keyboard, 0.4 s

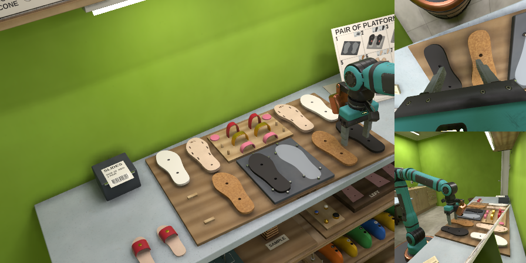R 389 863 1073, -2 100 -1, -92 -2 -39, 72. Camera 1746, -8 58 81, 99 13 0

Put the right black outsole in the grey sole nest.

> d28 f4 w13 e1
